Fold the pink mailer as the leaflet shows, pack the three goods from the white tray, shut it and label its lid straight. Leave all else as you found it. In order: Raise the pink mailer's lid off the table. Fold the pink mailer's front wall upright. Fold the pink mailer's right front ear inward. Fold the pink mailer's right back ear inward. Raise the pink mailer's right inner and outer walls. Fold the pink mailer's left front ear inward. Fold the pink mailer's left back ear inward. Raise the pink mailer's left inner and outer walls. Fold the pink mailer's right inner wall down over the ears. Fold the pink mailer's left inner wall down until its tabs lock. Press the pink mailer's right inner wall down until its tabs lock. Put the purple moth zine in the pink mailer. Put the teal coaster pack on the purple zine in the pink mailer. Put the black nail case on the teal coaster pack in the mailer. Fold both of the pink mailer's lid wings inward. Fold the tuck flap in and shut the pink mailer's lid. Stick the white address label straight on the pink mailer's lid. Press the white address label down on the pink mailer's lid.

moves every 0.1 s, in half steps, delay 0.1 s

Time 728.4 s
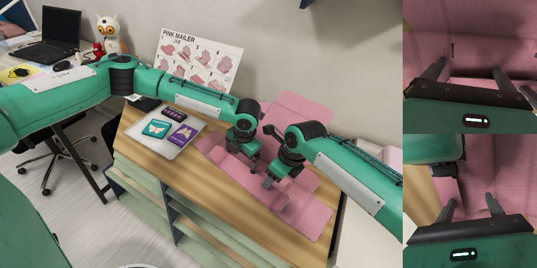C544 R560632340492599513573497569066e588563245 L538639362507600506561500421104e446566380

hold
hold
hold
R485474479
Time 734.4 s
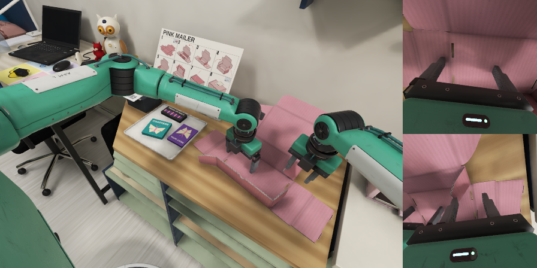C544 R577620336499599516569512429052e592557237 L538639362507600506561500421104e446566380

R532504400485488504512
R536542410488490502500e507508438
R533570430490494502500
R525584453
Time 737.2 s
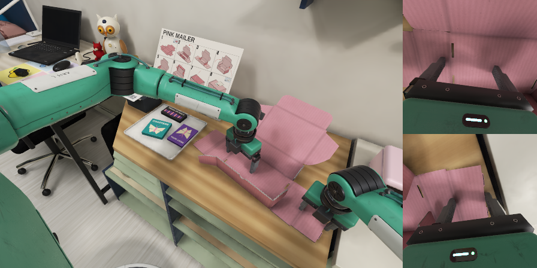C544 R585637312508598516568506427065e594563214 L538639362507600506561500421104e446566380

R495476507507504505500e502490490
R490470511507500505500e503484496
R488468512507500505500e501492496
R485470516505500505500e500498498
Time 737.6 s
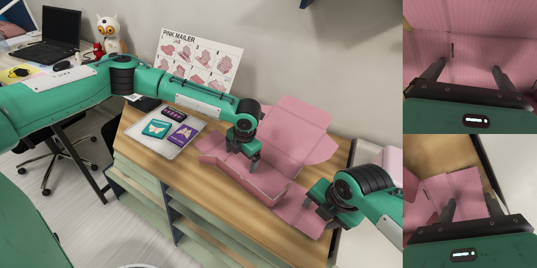C544 R585634313506598518561511422064e594561212 L538639362507600506561500421104e446566380

R481472519503498505500e501494508
R479478521499494504480e501492520
R477484521493490505500
R475496520489488504471
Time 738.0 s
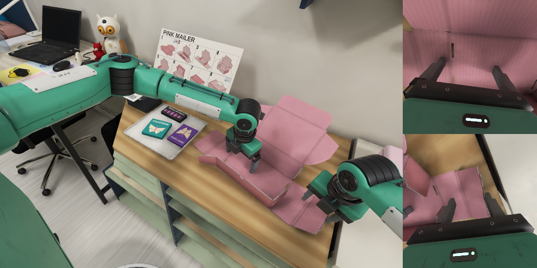C544 R583628314504598520562513422064e594559214 L538639362507600506561500421104e446566380

R481510517485490504500
R486518512484494502500
R489522508482496501500
R491524509482496501472
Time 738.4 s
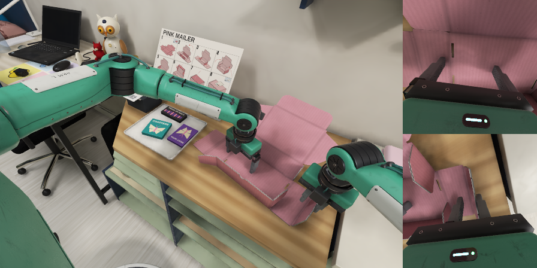C544 R579628318501600509567506426028e594559222 L538639362507600506561500421104e446566380

R497516504488498500500
R502508498
R498504502
R497500504
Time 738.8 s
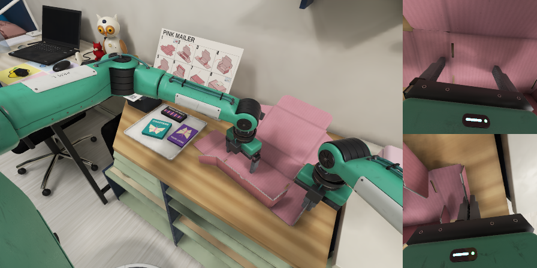C544 R579632317501600499569499427002e593560228 L538639362507600506561500421104e446566380

R493480509
R488458514
R478446525
R469448534
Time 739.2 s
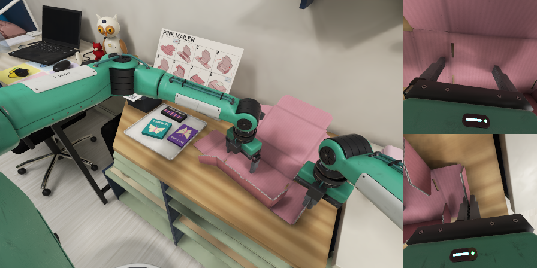C544 R579628318501600498569498427002e593559228 L538639362507600506561500421104e446566380

R461458543e495478536
R456470548e492486541 Le503514496
R451486553
R454500552
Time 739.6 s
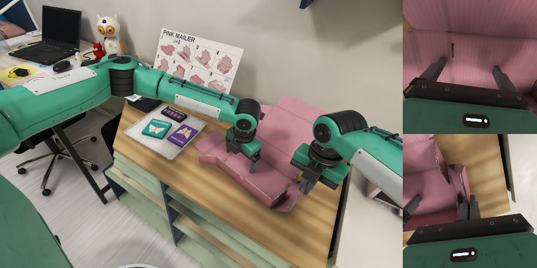C544 R573617324502600497569496427002e592554236 L538639362507600506561500421104e446567380

R471512534
hold
hold
R502518500502500500500
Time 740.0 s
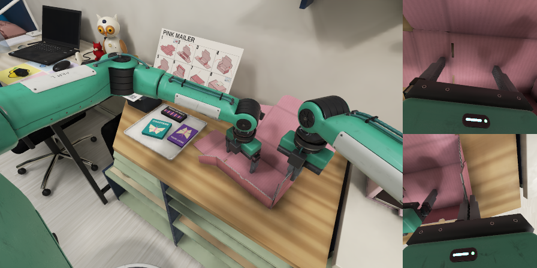C544 R567615330501600499569499427002e590553242 L538639362507600506561500421104e446566380

R502518502502500500540
R500518502502500500540
R500518502500500500540
R500502500500500498525
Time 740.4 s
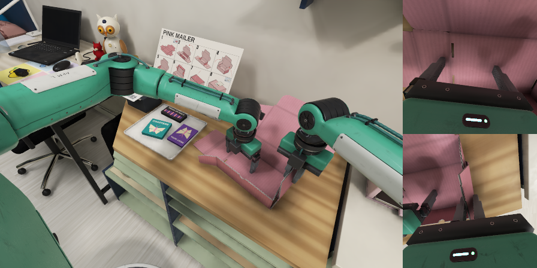C544 R567616331500600499569499428014e590554242 L538639362507600506561500421104e446566380

hold
R498496500502500500500
R500494498
R512478488
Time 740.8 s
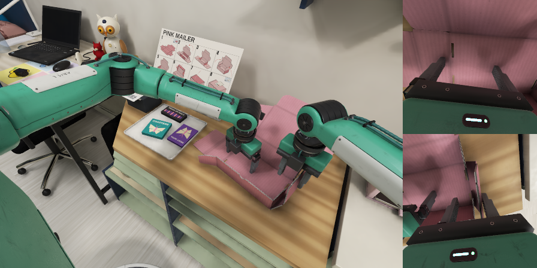C544 R567617331501600500569499428050e590554241 L538639362507600506561500421104e446566380

R521454479 L495522495
R521432479 L495480495
R512428490e502464490 L493432495500502500460e497494504
R477468521e491480529 L490390498500500498460e488448512
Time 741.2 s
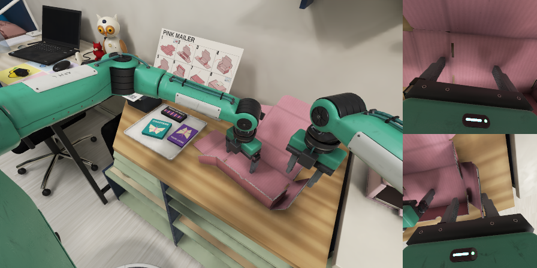C544 R571609327500600500569500428050e592551236 L538638362506600505561500421104e446565380

R450522549500500498506 L476388498498500498460e475432518
R451568553503500496500 L441424503492496497500e445460528
R469592542505500493500 L404466508486492498500e407490538
R479604529507500493500 L383488508484490498500
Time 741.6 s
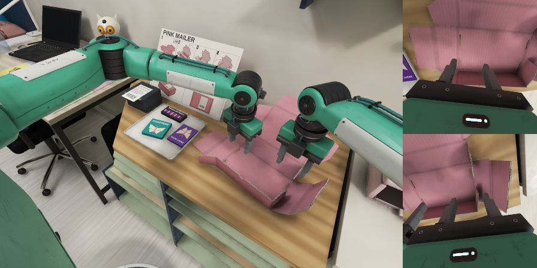C544 R564610335501600501569500428056e589550245 L532618361508600503562498421056e438555385

R484600524507500493500 L382496504484492500500
R492582515507500495500e489536519 L383504498486492500500
R495566507505500497500 L388518491490492500500
R498554502 L406546481494496499500
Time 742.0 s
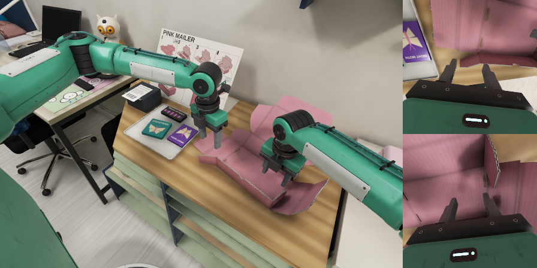C544 R561629340506600504569499427056e587561250 L511616363509599494566489425056e413557392

R498546498 L433574478
R500528498 L474580500498500502500
L514568528
L543540551
